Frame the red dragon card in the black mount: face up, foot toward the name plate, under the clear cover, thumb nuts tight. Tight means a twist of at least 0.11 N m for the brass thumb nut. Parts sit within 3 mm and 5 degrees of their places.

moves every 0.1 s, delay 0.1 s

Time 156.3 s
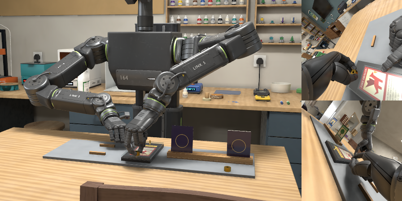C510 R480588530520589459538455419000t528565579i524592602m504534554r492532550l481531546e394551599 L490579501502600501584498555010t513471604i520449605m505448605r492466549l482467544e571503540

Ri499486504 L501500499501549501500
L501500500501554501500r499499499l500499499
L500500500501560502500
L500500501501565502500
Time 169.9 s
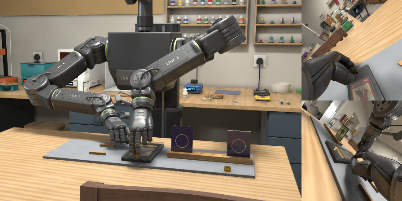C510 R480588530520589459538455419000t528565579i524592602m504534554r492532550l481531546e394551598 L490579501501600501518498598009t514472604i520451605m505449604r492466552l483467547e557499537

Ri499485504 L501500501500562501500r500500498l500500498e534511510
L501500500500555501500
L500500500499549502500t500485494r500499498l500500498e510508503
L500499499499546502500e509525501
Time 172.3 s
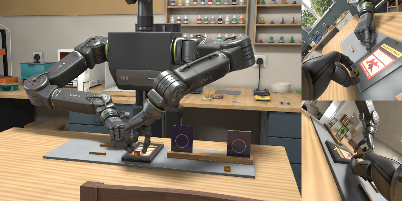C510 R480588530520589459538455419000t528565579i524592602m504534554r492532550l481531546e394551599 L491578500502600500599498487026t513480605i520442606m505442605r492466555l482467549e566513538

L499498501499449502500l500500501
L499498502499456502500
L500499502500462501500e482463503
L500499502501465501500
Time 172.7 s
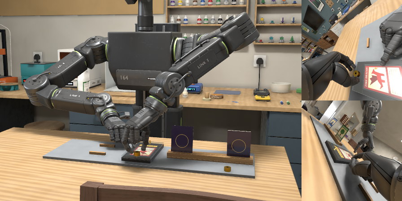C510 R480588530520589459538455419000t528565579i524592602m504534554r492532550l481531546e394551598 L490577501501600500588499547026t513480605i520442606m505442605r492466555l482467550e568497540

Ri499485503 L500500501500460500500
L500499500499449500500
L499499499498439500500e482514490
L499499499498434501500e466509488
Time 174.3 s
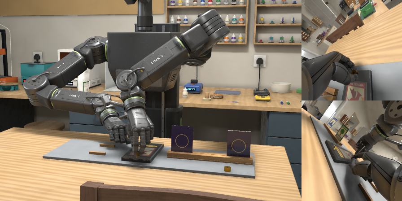C510 R480588530520589459538455419000t528565579i524592602m504534554r492532550l481531546e394551598 L490579501500600500474500596010t514472604i520450605m505449605r492466553l483467548e545495536

L502500501500567500500t501482494i498509497m500508497r500500498l500500498e568532509
L502500500500568501500t501482493i498510496m500509496r500500498l500500498
L502500501500565501500r500500498e537512511
Ri498485504 L501500500500557501500r500500498l500500498
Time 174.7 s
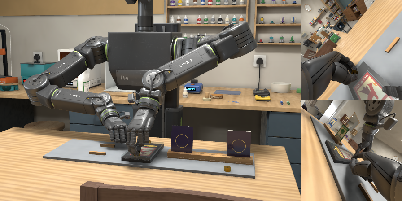C510 R480588530520589459538455419000t528565579i524592602m504534554r492532550l481531546e394551598 L490579501502600501553498585009t514471604i520450605m505449605r492467550l483467545e566503539

L501500500500550502500e513510504
L501499499500547502500e509525501
L501500499500549501500t500483494r499499499l500499499
L501500499500552501500
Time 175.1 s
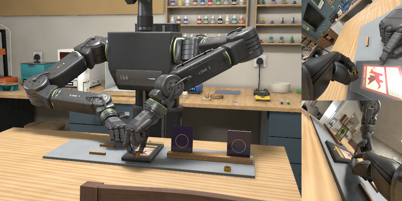C510 R480588530520589459538455419000t528565579i524592602m504534554r492532550l481531546e394551598 L490579501502600500593498537009t514471604i520450605m506449605r492467549l482467544e572507540

L500500500501558502500
L500500500502563502500
L499500500502567502500t499485495i498509497m499508497r500499499l500499499e450520486
L499500501501566501500t499488496i499507498m499506498l500499500e439504485
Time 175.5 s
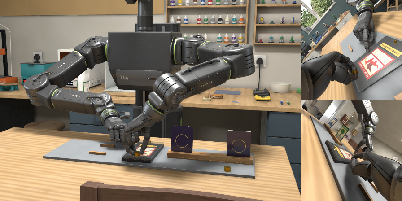C510 R480588530520589459538455419000t528565579i524592602m504534554r492532550l481531546e394551598 L491579501502600500594498467009t514471604i520450605m506449605r491466548l482466543e567518538

L499498501501547501500t500495499i499503499m500503499e450495489
Ri499485505 L499497501501525500500t501500500i500499500m501500500r500501501l500501501
Lt500501500i500498500m501499500l500501500
L500498501500502500500t500501500i500498500m500498500
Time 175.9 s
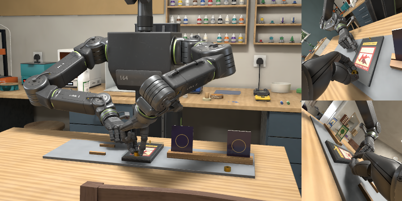C510 R480588530520589459538455419000t528565579i524593602m504534554r492532550l481531546e394551598 L490579501500600500565500424012t515473605i520449605m506448605r492466548l482466543e552519534

Ri498484504 Lt499501500i500498500m500497500
Ri498483504 Lt499504499i500494500m500495500l501500501
Lt499506499i500494500m500495500r500500502l501501503
Ri499484504 Lt499505500r500499504
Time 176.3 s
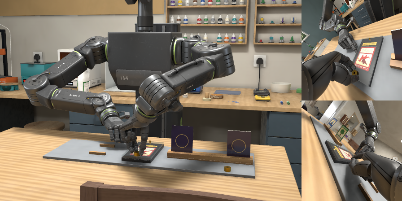C510 R480588530520589459538454419000t528565579i524592603m504534554r492532550l481531546e394551598 L490579501500600500565500424019t514476604i520445605m506444605r492466549l482466544e551519534

Lt499503500r500500504l500501505
L500499501500495500500
Ri498485503 L500498501500474500500r500500502e525493504
L501497501499453500500r500500502
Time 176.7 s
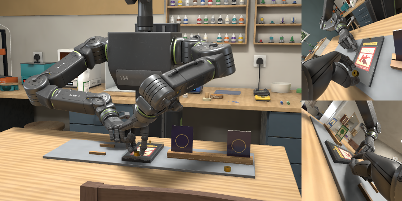C510 R480588529520589459538454419000t528565579i525592603m504534554r492532550l481531546e394551598 L490579501500600500568500426026t513480604i520442605m506442605r492466553l482468549e551519534

L501495501499438500500l500500501
Ri498486503 L501494501500435501500r500500502e546475515
L499495501500438502500e529466512
L499497501500443502500
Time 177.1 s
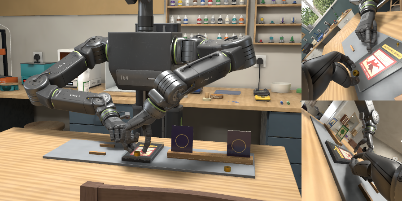C510 R480588530520589459538455419000t528565579i524592602m504534554r492532550l481531546e394551598 L491578501502600500599498490026t513480604i520442605m506442605r492466555l482468550e567513538

L498498501499450502500
L499498502499457501500e481450504
L500499503500463501500e483468502
L500499502500465501500
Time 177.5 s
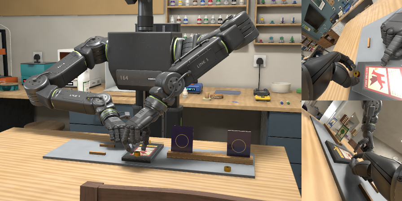C510 R480588530520589459538455419000t528565579i524592602m504534554r492532550l481531546e394551598 L490577501501600500587499549026t513480604i520442605m506442605r492466556l482468550e568496540

Ri499486504 L500500501500458500500
L500499499499447500500
L499499499498438500500e477511490
Ri499486504 L499499499498433501500
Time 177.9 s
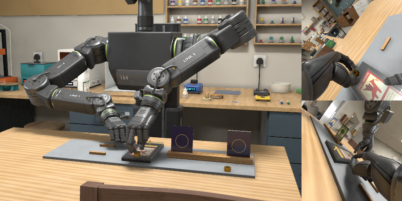C510 R480588530520589459538455419000t528565579i524592602m504534554r492532550l481531546e394551598 L491578501501600502557498582026t513480604i520442605m506442605r492466556l482468550e566495540

L498501500498432500500e452505488
L499504501499432499500i500501500e440499491
L499505501500447499500t500496500i500505500m500505500e445492496
L500505502500469499500
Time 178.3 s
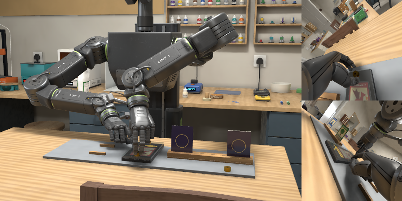C510 R480588530520589459538455419000t528565579i524593602m504534554r492532550l481531546e394551598 L490578501499600500469499595026t513480604i520442605m506442605r492466556l482468550e551497536

Lt500496500i500506500
L501501501t500496500i500505500m500505500
Ri498485504
Lt499497500i500501500
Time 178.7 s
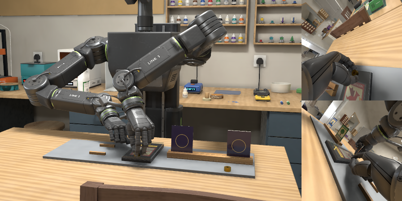C510 R480588530520589459538455419000t528565579i524593602m504534554r492532550l481531546e394551598 L490579501500600500452500588014t513475604i520448606m506448605r492466556l482468550e542496536

L500500501500515500500t500499500i499502500m499501500
L500500501500537500500t501492498i499506498m499504498r500500499l501499499
Ri498485504 L500500501500556500500t502486495i498509496m499507496r500500497l501500498e555513503
L501500501500565500500t502483494i498509496m500509496e567525506
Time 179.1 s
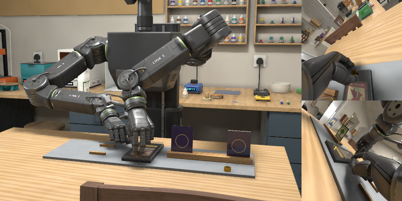C510 R480588530520589459538455419000t528565579i525592602m504534554r492532550l481531546e394551598 L490579501500600500478500597011t513473604i520451605m505449605r492466555l482467549e546495536

L502500501500567500500i498509497l501500498e566530510
L502500501500567500500t500485494m500509496r500500498l501500498e552522512
L501500501500563501500r500500498e534513510
L501500500500555501500r500500498l500500498
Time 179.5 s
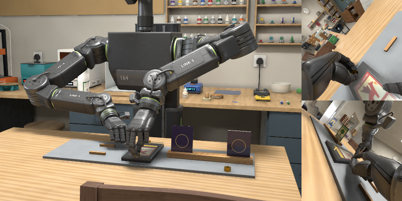C510 R480588530520589459538455419000t528565579i524592602m504534554r492532550l481531546e394551598 L490579501502600501556498583009t514471604i520450605m505449605r492466552l483467547e567503539

L501500499500548502500r500500498l500500498e510509503
L501500499500546501500e508524501
L501500499501548501500r500500498l500499498
L501500500501552501500
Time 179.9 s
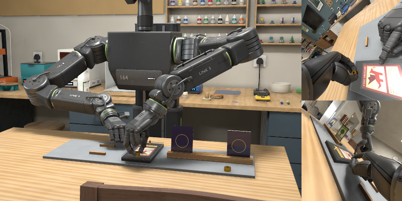C510 R480588530520589459538455419000t528565579i524592602m504534554r492532550l481531546e394551598 L490579501502600500591498541009t514472603i520451605m505449605r492466550l483467545e573507540

L500500500501558501500
L500500501501563501500t498486495i498510496r500499499l500499499
L500500501502567501500e448519485
L500500502502564501500t497489496i499508497m500506497e438503484
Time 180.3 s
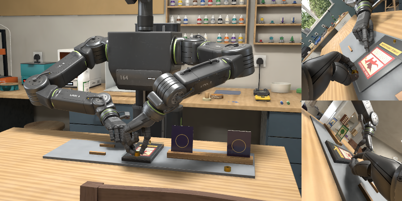C510 R480588530520589459538455419000t528565579i524592602m504534554r492532550l481531546e394551598 L490579501502600499593498464009t516471603i520450606m505450605r492466548l482466543e567519538

L499498501502545501500t499496499i500503499m500502499
Ri498486503 Lt499501500i500499500m500499500r500501501l500501501
L500497501t498502500i500498500m500498500
Lt498503500i500497500m500498500
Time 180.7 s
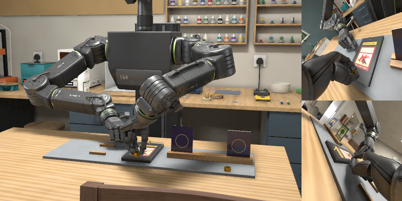C510 R480588530520589459538455419000t528565579i524592602m504534554r492532550l481531546e394551598 L490579501500600500565500424011t518472603i520449605m505449605r492466549l482466544e552519534

Lt498503500i500497500m500497500
Lt499506500i500493500m500494500r500500501
Ri499485504 Lt498505500r500500502l500500501
Lt498504501m501496500r500499504l500500503
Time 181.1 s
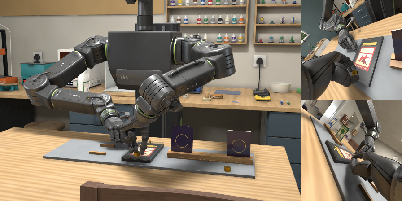C510 R480588530520589459538455419000t528565579i524592602m504534554r492532550l481531546e394551598 L490579501500600500565500424020t516477603i520444605m505444605r492466549l482467544e551519534

Ri499485504 L500499501500497500500t498502501l500500503
L500498500500480500500t498501501r500500503e517493502
L500497500499460500500r500501502l500500501
Ri499485504 L501496501499445500500r500501502l501501503
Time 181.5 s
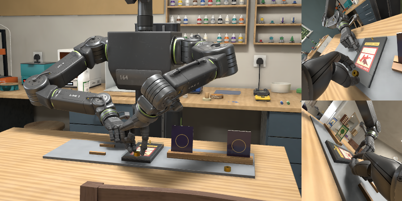C510 R480588529520589459538455419000t528565579i524592602m504534554r492532550l481531546e394551598 L490579501501600500575499433026t513480605i520441605m505442605r492466553l482467547e553518535

L501494502500440501500e545480513
L500495502500439501500e535471513
L499497501500440501500e518460510
L498498501499448502500
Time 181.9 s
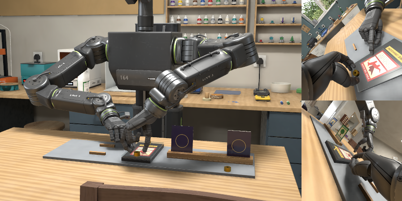C510 R480588530520589459538455419000t528565579i524592602m504534554r492532550l481531546e394551598 L491578501502600500600498500026t513480605i520441605m506442605r492467555l483468550e569511539

L499498501499457502500
L500499502500463502500e483460503
L500500503501462500500e494488501
L499501503500455500500e506521497
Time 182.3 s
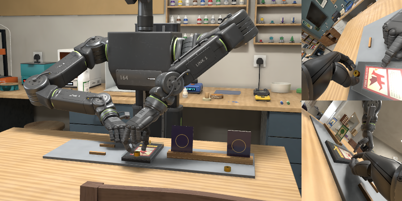C510 R480588530520589459538455419000t528565579i525592602m504534554r492532550l481531546e394551598 L491578501501600500585499552026t513480605i520441605m506442605r492467555l483468550e567495541

L499501499499447500500
L500501497497441501500
Ri498486504 L500503498497447501500t500495500i500505500m500504501
L499503500498466501500t500494500m500509501
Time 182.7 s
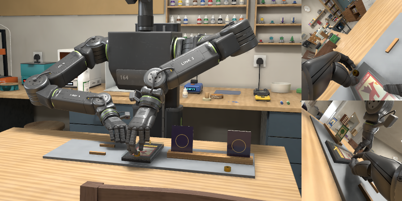C510 R480588529520589459538455419000t528565579i524592602m504534554r492532550l481531546e394551598 L491578501500600501537499593026t513480605i520442605m506442605r492467555l483468550e567501539

L499503500499485500500i500505500m500505500
Lt500495500i500506500m500506500
L501501501t500495500i500505500
Lt500495498i499502499m500504498
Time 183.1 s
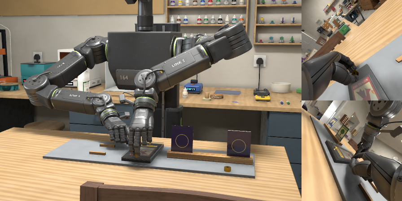C510 R480588530520589459538455419000t528565579i524592602m504534554r492532550l481531546e394551598 L490579501500600500517500599013t513474605i520448606m506448606r492467555l483468550e562504537

Lt501490496i499503498m499505497r499499498l500500498
Lt501488496i499504498m499506497r500500497
Lt501488496i499505498m499506497
Ri499485504 Lr500500498l501500498
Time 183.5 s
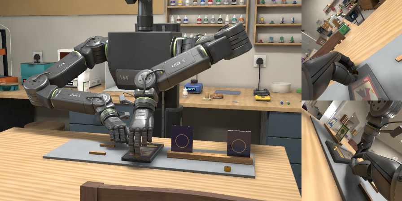C510 R480588530520589459538455419000t528565579i524593602m504534554r492532550l481531546e394551598 L490579501500600500517500599010t513472604i520449605m505450605r492466553l482468548e562504537

Lt501488496i499506498m500507497r500500498
Lm500506498r500500498l501500498
L500500500500507500500
L500500500500525500500i499505499r500500498l500500498
L500500500501542500500
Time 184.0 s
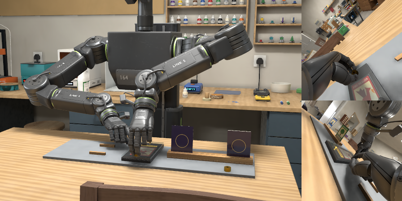C510 R480588530520589459538455419000t528565579i524592602m504534554r492532550l481531546e394551598 L490580501500600500522500598010t513472604i520450605m505450605r492467551l483468546e563504537

L501500501501552500500t499487496r500499498e525502509
L500500501501554500500t498486495i498507497m501506497l500499499e520507507
Ri499485504 L500500501500552501500t496485494i498510496m501507497
L499500500499550501500t494485494i498512496r499499499e507517501
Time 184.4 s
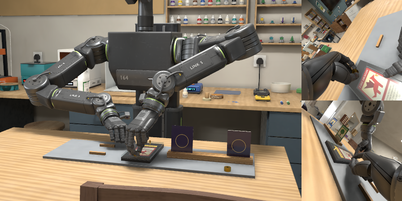C510 R480588530520589459538455419000t528565579i524592602m504534554r492532550l481531546e394551598 L491580501502600501575498567009t518470604i520447605m504451604r492466549l482467544e571504540

Ri499486504 L499500500499550501500t492486494l500499499
L499500501500553501500t490485494
Ri499487504 L500500502501556501500t495485494m500503498r500499499
L499500504501556501500t500485495i498515495m500503499l500499499
